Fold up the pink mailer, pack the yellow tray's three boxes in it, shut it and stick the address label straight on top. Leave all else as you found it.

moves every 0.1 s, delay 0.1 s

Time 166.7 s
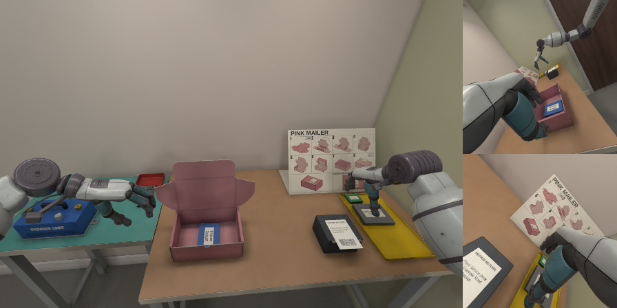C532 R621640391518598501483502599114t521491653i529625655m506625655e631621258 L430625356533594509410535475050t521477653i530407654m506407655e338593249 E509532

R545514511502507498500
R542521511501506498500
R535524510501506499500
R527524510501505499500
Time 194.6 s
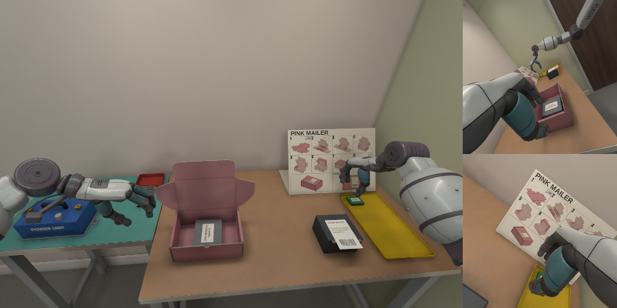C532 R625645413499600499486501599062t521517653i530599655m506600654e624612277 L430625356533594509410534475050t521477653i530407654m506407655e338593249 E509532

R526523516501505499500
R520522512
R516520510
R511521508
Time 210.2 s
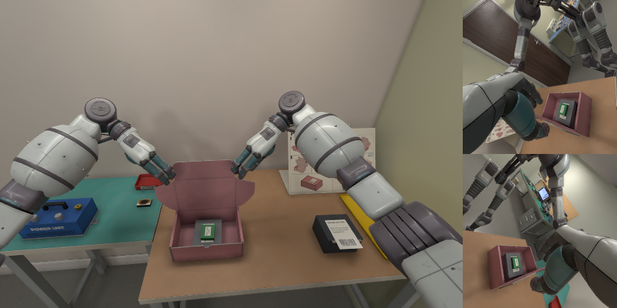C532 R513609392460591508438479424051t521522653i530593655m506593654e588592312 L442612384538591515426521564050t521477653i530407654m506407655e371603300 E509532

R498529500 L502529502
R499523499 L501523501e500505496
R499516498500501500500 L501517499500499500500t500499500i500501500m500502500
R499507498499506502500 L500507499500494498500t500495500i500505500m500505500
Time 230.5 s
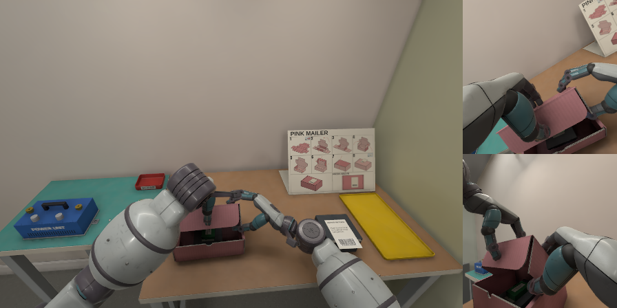C532 R503646378412546511479441578067t525516654i530602655m506602655e603648250 L480634370500600506513506401051t521482653i529413652m506408654e401640287 E509532

hold
R500503499
R500500498
R501497496
R502493494
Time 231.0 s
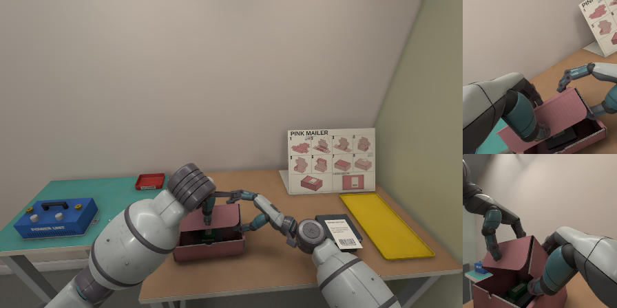C532 R503646377412546511479441578067t523515654i530602655m506602655e603648250 L480634370500600506513506401051t521482653i529413652m506408654e401640287 E509532

R503491492
R505491491
R509493493
R513493496
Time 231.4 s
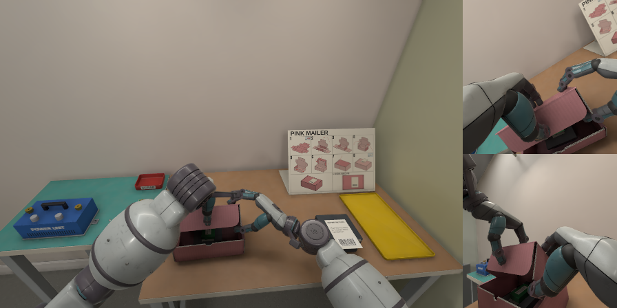C532 R505642373412546511479440577071t522511654i530601655m506602655e608646247 L480634370500600506513506401051t521482653i529413653m506408654e401640287 E509532

R519494499
R524495501m500499500
R528495503t500500499i500506500m500506500e512494496 L499507501500499501500t500492499
R528497503t500501500i500498500m500498500e512494496 L499508500502499501500t500493499
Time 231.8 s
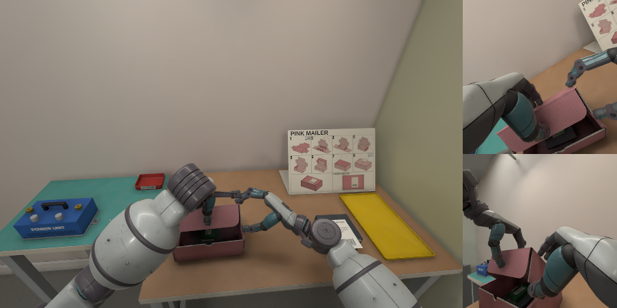C532 R512639373412545511479440577070t521510654i530600655m506600654e611645245 L480634370500600506513506401051t521481653i529413653m506408654e401640287 E509532

R527498501501501499500t500504500i500493500m500493500e511496492 L500511498504500501500
R526500498502503498500t500508500i500489500m500489500e511498487 L500513496505500502500
R525501496503505498500t500510500i500489500m500489500e511498482 L500514495507500502500
R525501495504507497500t500511500i500489500m500489500e511499479 L500516494509500502500
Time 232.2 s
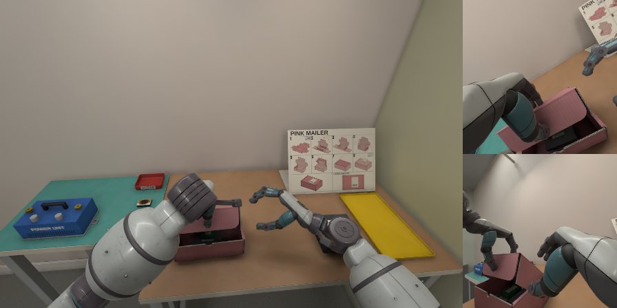C532 R524637372413546514480439577061t522514653i530595655m506595655e616643241 L480636368499599513513513402050t521481653i529413653m506408654e399642283 E509532

R525501493505507497500t500511500i500489500m500489500e511500476 L500517494510500502500
R526502491505507497500t500510500i500495500m500495500e511500475 L500518494509500502500
R527501491505507497500t500510500i500497500m500497500e509500474 L500517495509500501500
R527502490505507496500t500502499i500496499m500498499e507500473 L500517496509500501500
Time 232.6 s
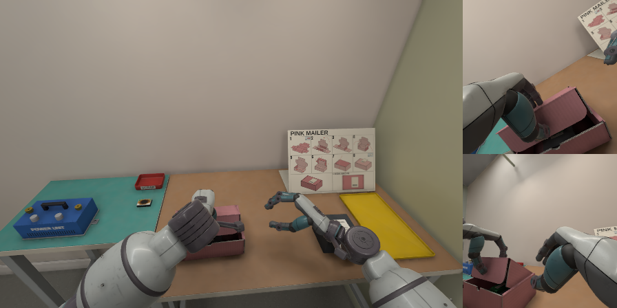C532 R537637369417549528486434574034t522529653i530582655m506583655e622642228 L481641365497595530512531406051t521481653i529412653m506408654e392644273 E509532

R527502489504507496500t499500500i500499500m500499500e506500472 L500517497509500502500
R526503489504507497500t500502500e505501473 L500515498508499502500
R516502493t500504500i500499500 L499512499505499501500
R505502499501501500500t501511498i500494498m500496499 L499508502501500501500
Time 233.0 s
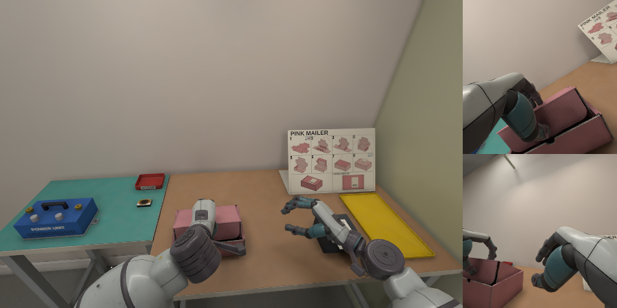C532 R548638365423551539489430571030t521531653i530581655m506582654e625642219 L481644364495590543512543410051t521481653i529412653m506408654e390646267 E509532

Rt500501500i501500500m500499500
Rt499499500m500501500 Lt501493500i500499501
Ri500504501
hold
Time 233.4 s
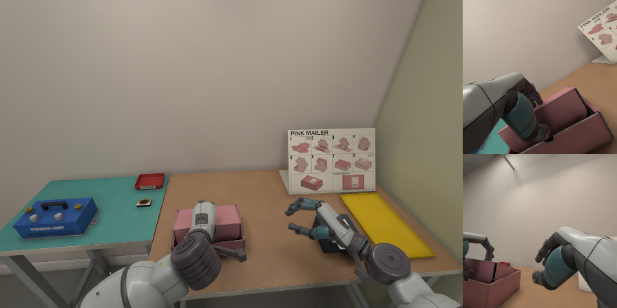C532 R549638364424550540490429570024t522536653i530580654m506580654e624643218 L481645363495589544512545411051t521481653i529411653m506407654e389646266 E509532

R499502500
hold
R499502501 Lt501495500
Li500498501
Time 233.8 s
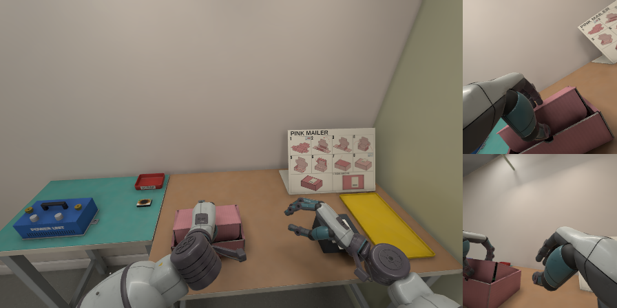C532 R549638364424550540490429570026t521535653i530581655m506582654e624643218 L481645363495589544512545411051t522481654i529411653m506407654e389646266 E509532

hold
hold
R506501488502503498500 L500503500495499500500t500497499i500499500
R512501475504506497500 L500503497491499499500t500499500i500501500
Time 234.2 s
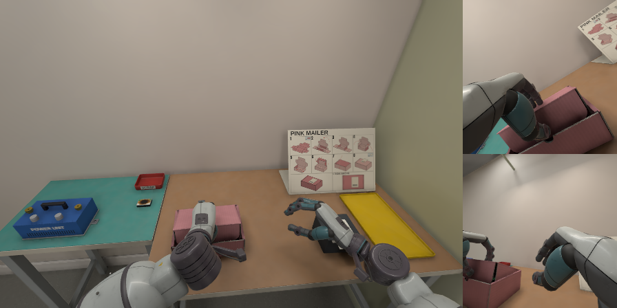C532 R549638364424550541490429570026t521535653i530581655m506582654e624643218 L481645363495590544512544411052t522482654i529411654m506407654e389646266 E509532

R514501470504507497500 L501502495490500499500t500499500i500499500m500499500
R513501472504507497500 L501501495490500499500t500499500e505498509
R513501475505506497500 L501502495490500499500t500501500i500499500m500499500
R513502476505506497500 L501503495491500499500t500502500i500499500
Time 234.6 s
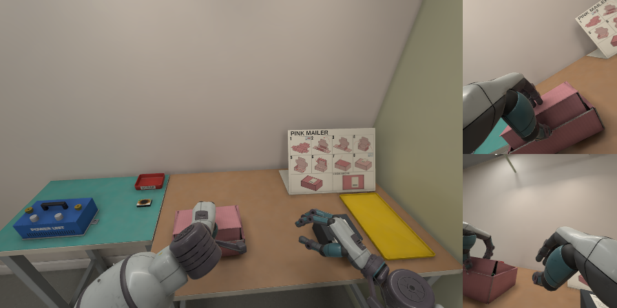C532 R556638352432551552494425566026t521535653i530581655m506582654e625643201 L481646360496595531513531406055t522482654i530409654m506405654e392646268 E509532

R513502476504507497500e490502464 L501505495492500499500t500505500i500496500m500496500
R513501477504507497500e488502466 L501504495492500499500t500507500i500489501m500492500
R513502479505506497500e481506468 L501505496493500499500t500508499i500484500m500489499
R512503481505506497500e475509469 L500506497494500499500t500504500i500487500m500491500
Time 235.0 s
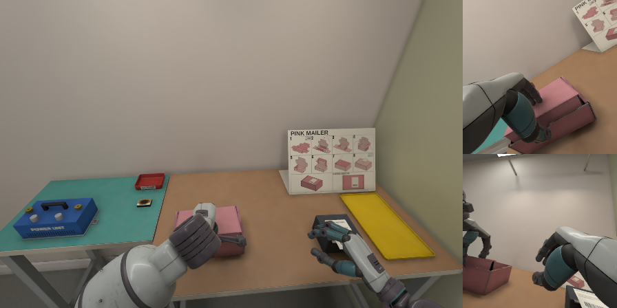C532 R562639342440550562496421561026t521535653i530581655m506582654e620644185 L482647358498598520513520403069t521488654i530400655m506397654e394646270 E509532

R512503483504507497500e473510471 L500507498495499500500t500501500i500496500m500494500
R512503485504507497500e471510474 L500507499495499500500i500501500
R511503486505507497500e469510477 L500508499496500499500
R511503487505507497500e467510479 L500508499497500499500m500500501
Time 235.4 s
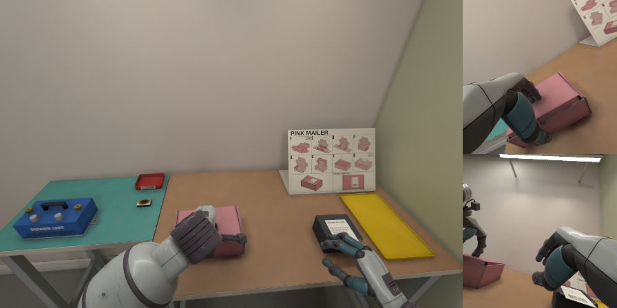C532 R569640334450548572499416555026t521535653i530581655m506582654e605649170 L482650356499599513513513402079t521490653i530393654m506390654e395647271 E509532

R510504488504506497500e465511482 L500509499i500501500m500501501
R510503491504506496500e464511486 L500507500499500500500m500503501
R509503493505507496500e464510489 L500505500499500500500m499504501
R509504494505507497500e463510492
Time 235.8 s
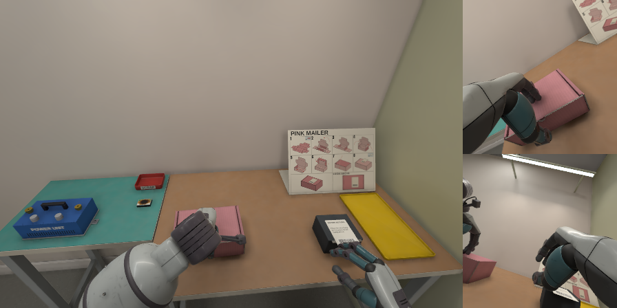C532 R574641330461545580499413549026t521535653i530581655m506582654e590653163 L482652356499599511513511402078t521490653i530394654m506389655e395647270 E509532

R509504496504507497500e463511495 L500500500m500505500
R507504498504507497500e464510499 L499496500m500506500
R507504500504507497500 L499489500m500506500
R507504501504506497500 L500482501499501500500t500499500i500503501m500502500
